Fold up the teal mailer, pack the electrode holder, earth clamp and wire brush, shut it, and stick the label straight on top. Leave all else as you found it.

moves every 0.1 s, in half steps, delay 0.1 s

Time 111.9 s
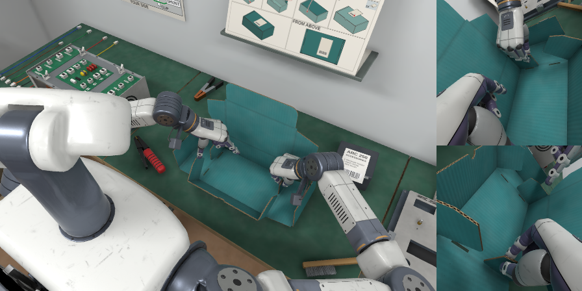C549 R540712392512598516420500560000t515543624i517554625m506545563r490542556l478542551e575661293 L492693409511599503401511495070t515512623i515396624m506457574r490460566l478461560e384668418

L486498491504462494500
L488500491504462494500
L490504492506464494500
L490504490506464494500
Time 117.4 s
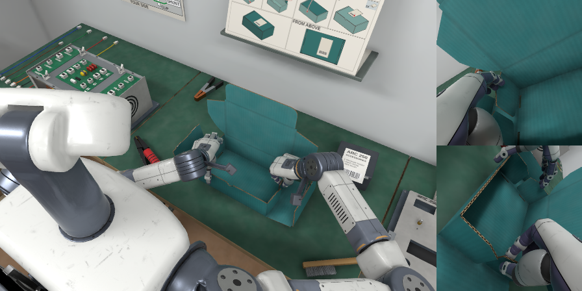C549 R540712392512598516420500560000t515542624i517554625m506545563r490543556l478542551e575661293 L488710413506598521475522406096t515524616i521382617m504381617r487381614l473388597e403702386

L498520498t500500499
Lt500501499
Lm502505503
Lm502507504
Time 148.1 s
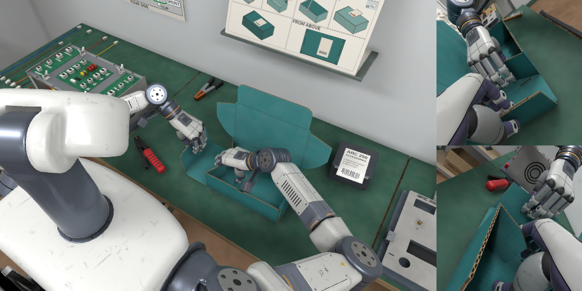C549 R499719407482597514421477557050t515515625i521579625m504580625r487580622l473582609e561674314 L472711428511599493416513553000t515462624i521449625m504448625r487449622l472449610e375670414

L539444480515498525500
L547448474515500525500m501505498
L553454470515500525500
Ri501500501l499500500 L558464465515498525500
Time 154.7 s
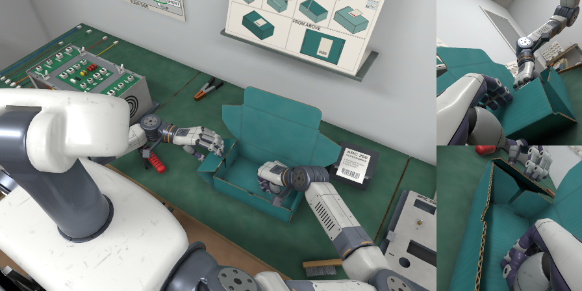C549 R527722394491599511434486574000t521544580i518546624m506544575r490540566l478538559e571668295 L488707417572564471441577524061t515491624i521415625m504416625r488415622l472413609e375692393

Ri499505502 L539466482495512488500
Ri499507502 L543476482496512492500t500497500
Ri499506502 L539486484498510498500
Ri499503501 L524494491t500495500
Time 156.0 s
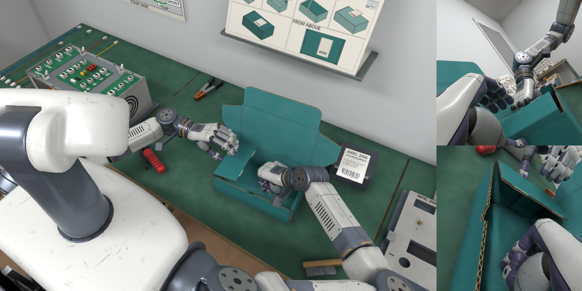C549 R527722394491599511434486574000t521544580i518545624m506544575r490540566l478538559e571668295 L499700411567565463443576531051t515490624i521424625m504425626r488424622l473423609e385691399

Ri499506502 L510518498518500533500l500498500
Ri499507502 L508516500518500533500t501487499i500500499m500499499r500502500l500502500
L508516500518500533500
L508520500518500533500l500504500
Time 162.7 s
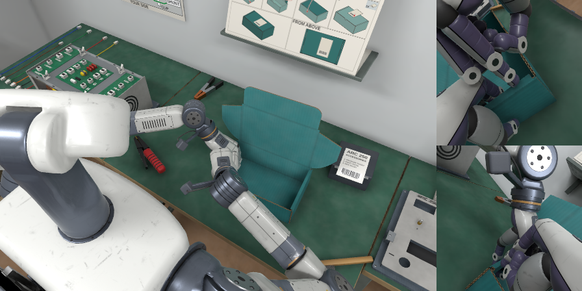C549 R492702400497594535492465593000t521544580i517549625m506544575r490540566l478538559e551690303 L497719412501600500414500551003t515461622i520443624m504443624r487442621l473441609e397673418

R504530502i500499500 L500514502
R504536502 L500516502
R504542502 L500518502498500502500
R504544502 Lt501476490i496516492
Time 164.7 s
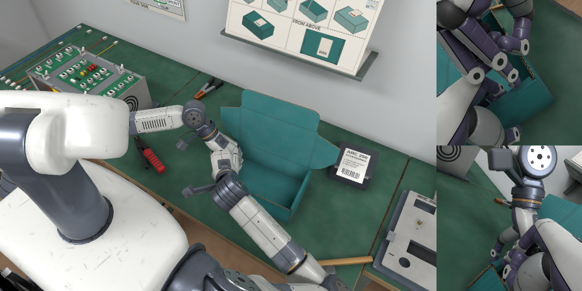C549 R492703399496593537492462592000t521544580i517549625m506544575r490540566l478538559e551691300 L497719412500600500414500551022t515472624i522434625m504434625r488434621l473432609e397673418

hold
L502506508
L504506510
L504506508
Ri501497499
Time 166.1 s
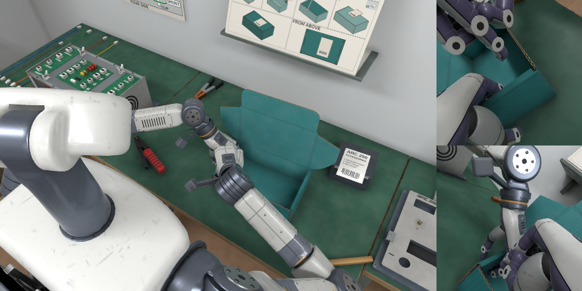C549 R497696397497594534492466594000t521544580i518545623m506544575r490540566l478538559e554687302 L495719415500600500414500550024t515473625i522434625m504433625r488433621l473431610e396673418

R597484472490484498500i499504501e573426435 L459500528
R601494475488482499500e563420435 L459502530
R601494477488482497500e553420437 L461500528
R601494475488482497500i500502501e545422440 L475500517
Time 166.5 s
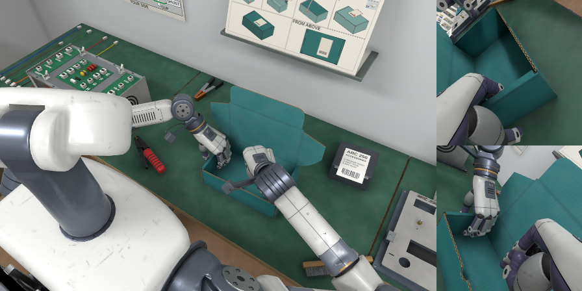C549 R518692391495596527482472594000t521543580i518546624m506544575r490540566l478538559e569672289 L486719421500600500414500551024t515473625i522434625m504433625r488433621l473431610e389671418

R599494475488484499500
R599494475488484499500
R595494478490484498500
R559496485494488500500
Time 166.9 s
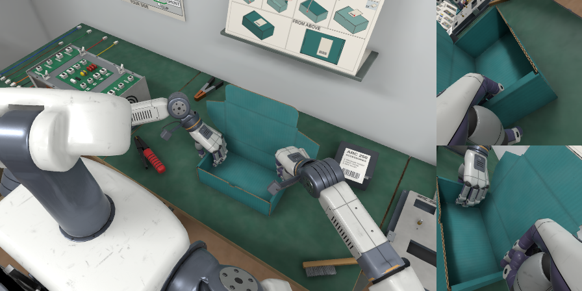C549 R539691385495598518470481593000t521544580i518548624m506544575r490540566l478538559e576657278 L484719422500600500414500551024t515473625i522434625m504433625r488433621l473431610e386670418

hold
hold
hold
R500502500
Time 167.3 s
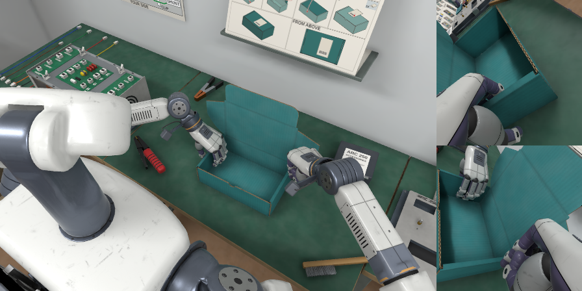C549 R544690384494598517466482592000t521544580i518548625m506544575r490540566l478538559e577654275 L484719422500600500414500551024t515473625i522434625m504434625r488433621l473431610e386670418

hold
L500500498
L498500496
hold
hold
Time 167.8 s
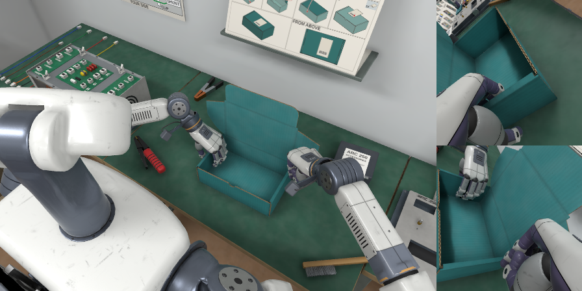C549 R544690384494598517466482592000t521544580i518548625m506544575r490540566l478538559e577654275 L484719421500600500414500551024t515473625i522434625m504434625r488433621l473431610e386670418

L500500500
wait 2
Rt499501508i499509503m500500504r500500501
Rt498492529i499528505m499501520r500498513l501499506
Rt495468543i501541503m498522541r499510539l500501527
Rt495449535i503548498m498555545r498547554l497525546
Rt496453517i504534496m499554531r498565542l493559539
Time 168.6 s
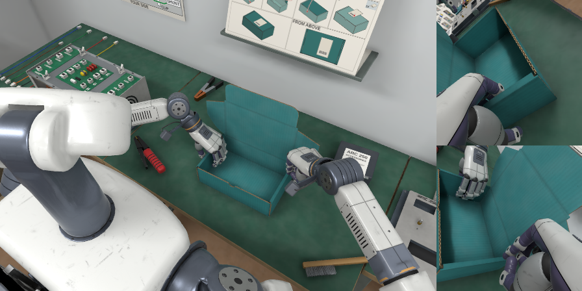C549 R544690384494598517466482592005t519537607i517570629m505545595r490538581l479536568e577654275 L484719421500600500414500551024t515473625i522434625m504434625r488433621l473431610e386670418

Rt498470501i503522495m500538510r499550519l494561518
Rt499488497m500519500r500524501l497543497
Rr500511498l500515494
Rl501506497
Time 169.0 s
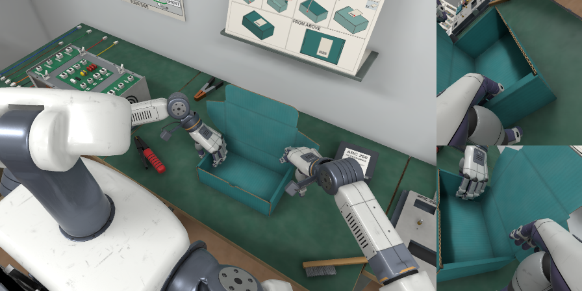C549 R544690384494598517466482592096t515490624i521602625m504600626r488598624l472598606e577654275 L484719421500600500414500551024t515473625i522434625m504434625r488433621l473431610e386670418

L500498500
Rr500502499l500501500e502504502 Le498502504
Rl500501499e502512504 Le498508506
R500498500e502518504 Le498516506
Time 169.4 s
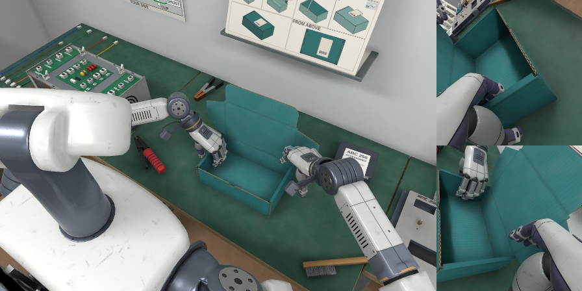C549 R544690384494598517466482592096t515488623i521602625m504606625r488606622l472604603e578654275 L484718421500600500414500551024t515473625i522434625m504434625r488433621l473431610e386670418

Re504520506 Le498520506
Re504524506 Le500524506
Re504526506 L500498500e500524508
R500500500e504526508 Le500524508
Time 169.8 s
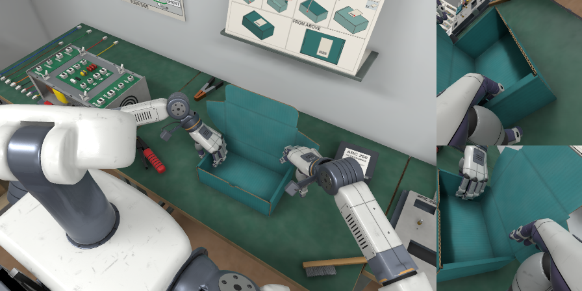C549 R544690384494598517466482592096t515488623i521602625m504606625r488607621l473601604e578659276 L484719421500600500414500550024t515473625i522434625m504434625r488433621l473431610e385674420

Re504524508 Le500524508
Re502522508 L500500500e500522506
R500500500e502518506 L500502500e502518504
Re502512504 Le502512502
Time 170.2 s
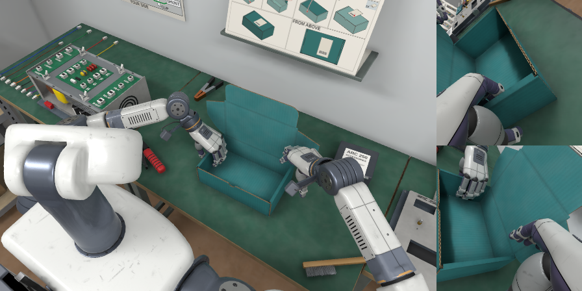C549 R544690384494598517466482592096t515488623i521602625m504606625r488607621l473601604e579664277 L484718421500600500414500551024t515473625i522434625m504434625r488433621l473431610e386679421

hold
hold
R500502500
hold
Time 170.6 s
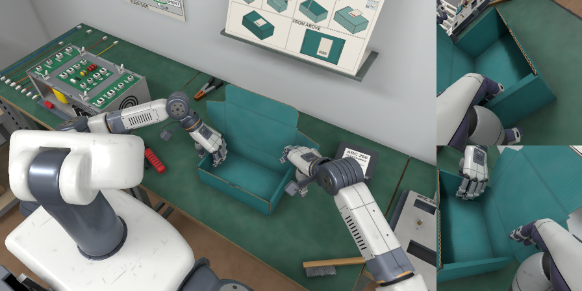C549 R544690384494598517466482592096t515488623i521602625m504606625r488607621l473601604e579666277 L484718421500600500414500551024t515473625i522434625m504434625r488433621l473431610e386681421

hold
hold
hold
R522508463494514498500t500504501i501500500m500498500r500497500l499498501 L500464498t500502500i499498500m500498500r500498500l500498500
R547516426488528497500t500518502i500490500m500488500r500487500l500489505 L500428498t500514500i499486500m500486500r500488500l500487500
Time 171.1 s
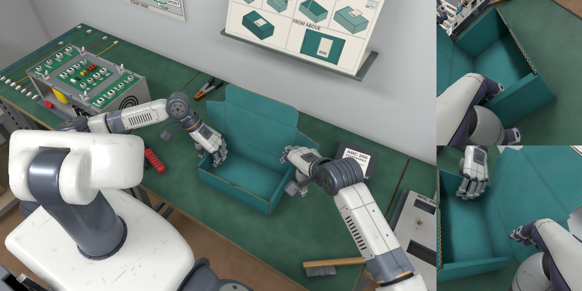C549 R544691384494598517466482592096t515488623i521602625m504606625r488607621l473602604e579666277 L484719421500600500414500551024t515473625i522434625m504434625r488433621l473431610e386681421

R556520409488530497500l500489505 L500410496t500520500i500480500m500484501r500481500l499480500
R554522409490524498500t500514501i500491499m500488500r500488500l500488503 L498418496500498500500m500483500l500483499
R556528411492518498500t500511500i500492499m500488500r500488500l500495501 L492446504500484498500r500490500
R554530413494512498500t500505500i500489500m500488500r500487500l500496500 L486480509498470498500
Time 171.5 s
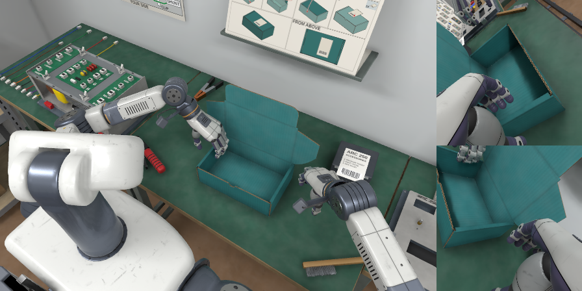C549 R555695366498600510485490598073t515505625i521592626m504594625r488594621l473589609e577658258 L484702421500600500413500550057t515490625i521416626m504418626r488417622l472412610e387675424

R552532412494510498500t500505500i500494500m500489500r500494500l500497500 L480494511498462496500l499496499
R552532412496508500500t500504500i500495500m500495500r500495500 L480496511500462496500l499496499
R554534411496508500500t500503500i500497500m500497500 L482496509500462496500l499496499
R550532420496506500500t500501500i500498500 L482496509498462496500l500499500
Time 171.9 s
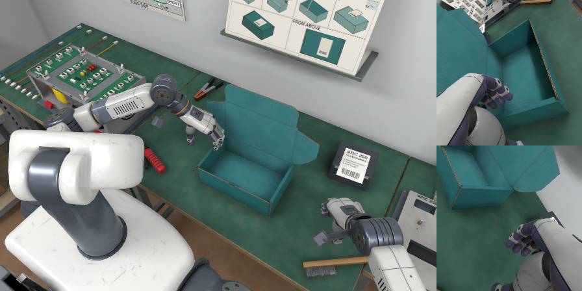C549 R566701347500600506493494600056t515511625i521583625m504581625r488583621l473583609e570644239 L481699423503600500404503527064t515493625i521414625m504413625r488413622l473411609e379673423

R532520450498504498500t501508499i500495499m500496499 L482496511498462496500
R511508481t500503500i500498500m500499500 L482496511500462496500l500501500
Rt501510499i500494500m500497500 L482496511500460496500
Rt500496500i500502500m500501500 L482496509500462496500
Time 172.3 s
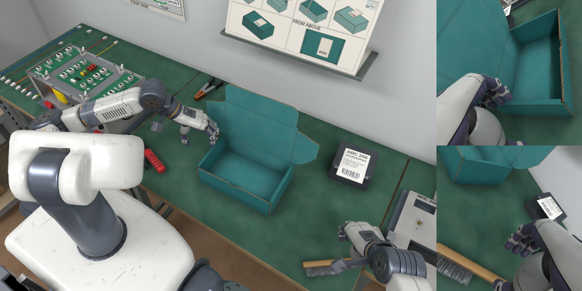C549 R573706336500600505496495600046t515517624i521578625m504579625r488581621l473583609e565635232 L477698425506600500400506499064t515493625i521414625m504413625r488413622l473411609e371672420

Rt500496500i500502500m500501500 L482494509500462496500
L482494509500462496500
L482496509498462496500e484488495
L482496509498462496500
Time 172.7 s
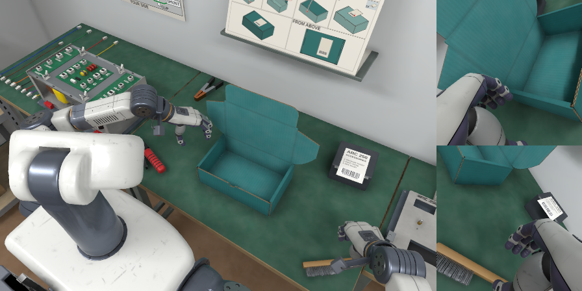C549 R573706336501600504496496600050t515515624i521579625m504579625r488581621l473583609e565636232 L473697427509600502405509470064t515493625i521414625m504413625r488413622l473411609e366670418

L482494511500460496500
L482496511500462498500
L485496513498462498500
R500500500 L485498513498462496500
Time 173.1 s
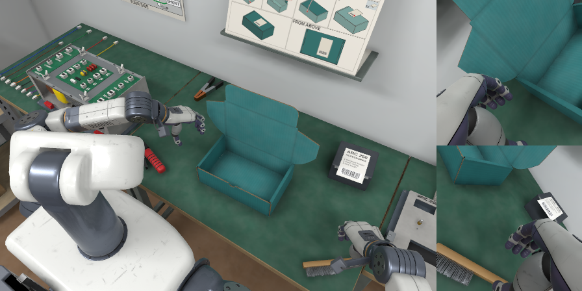C549 R573706336501600504496496600050t515514624i521579625m504580625r488581621l473583609e565636232 L470696429511599504418511444064t515493625i521414625m504413625r488413622l473411609e363669417

L485498515500462496500
L485498517500462496500
L487498519500462498500
L487500521500460498500
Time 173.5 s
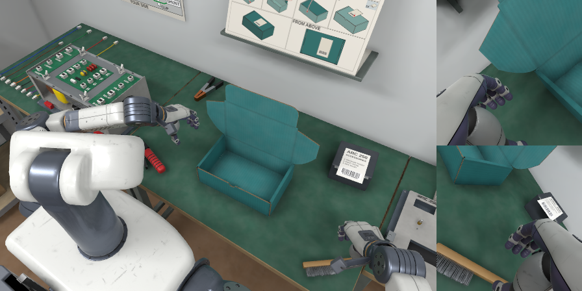C549 R573706336501600504496496600050t515514624i521579625m504580625r488581621l473583609e565636232 L466695433513599506437513423064t515493625i521414625m504413625r488413622l473411609e363671417

L489500523500462496500
L489502525500462496500
L489502529500462496500
L489504533498462498500
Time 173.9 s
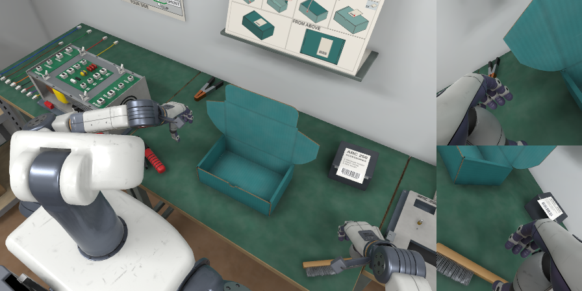C549 R573706336501600504496496600050t515514624i521579625m504580625r488581621l473583609e565636232 L464695438513599509462514409064t515493625i521414625m504413625r488413622l473411609e367674418

L492506534498462498500
L494506538500462496500
L494508544500462496500
L496510548500462498500
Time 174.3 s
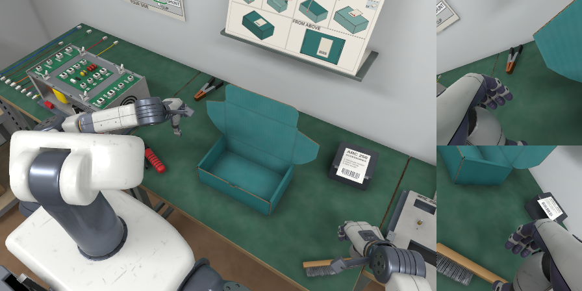C549 R573706336501600504496496600050t515514624i521579625m504580625r488581621l473583609e565636232 L462696445513598512490513401064t515493625i521414625m504413625r488413622l473411609e373677419

L498514552500460498500e537508510
L499514556500460496500
L499514558500462496500
L499514560500462496500
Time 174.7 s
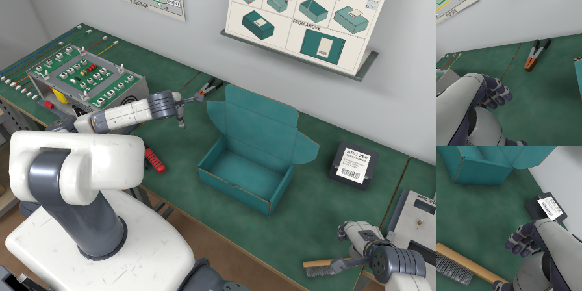C549 R573706336501600504496496600050t515514624i521579625m504580625r488581621l473583609e565636232 L461699457512598515519512403064t515493625i521414625m504413625r488413622l473411609e380679421

L501516560500462496500
L501514560500462498500
L503514562500462498500
L505516568500462496500
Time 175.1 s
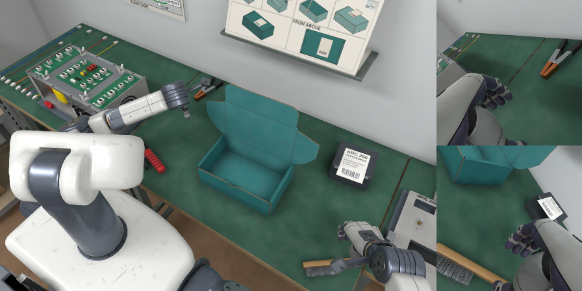C549 R573706336501600504496496600050t515514624i521579625m504580625r488581621l473583609e565636232 L461702470510598517546511412064t515493625i521414625m504413625r488413622l473411609e390681422

L514518579500462496500
L524518589500464496500e581482512
L540518596502474498500e593470512
L548516594502484498500
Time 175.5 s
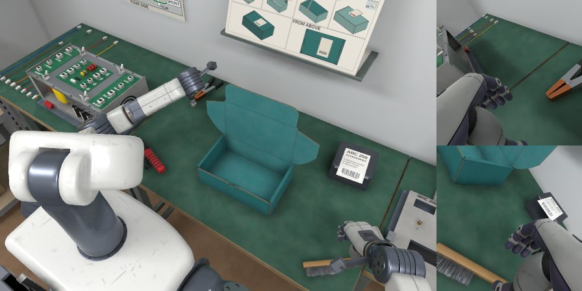C549 R573706336501600504496496600050t515514624i521579625m504580625r488581621l473583609e565636232 L464706486508598518569508428064t515493625i521414625m504413625r488413622l473411609e404680424

L548512582502490498500
L541510570502492500500
L537508560502494500500
L524504537
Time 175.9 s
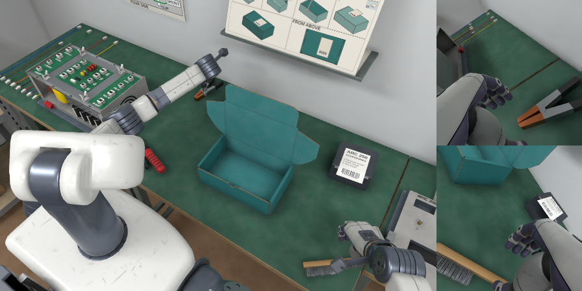C549 R573706336501600504496496600050t515514624i521579625m504580625r488581621l473583609e565636232 L473709504506598519576507435064t515493625i521414625m504413625r488413622l473411609e426672425

L509500514
hold
hold
hold
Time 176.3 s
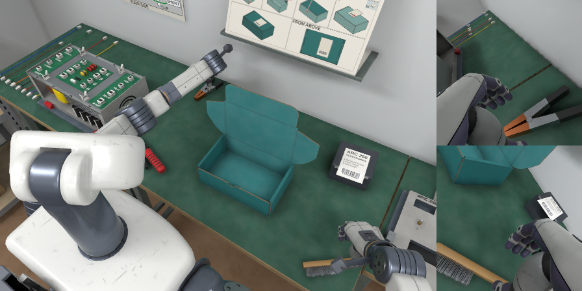C549 R573706336501600504496496600050t515514624i521579625m504580625r488581621l473583609e565636232 L476709509506598519577508436064t515493625i521414625m504413625r488413622l473411609e434667423

hold
R500500498
hold
hold
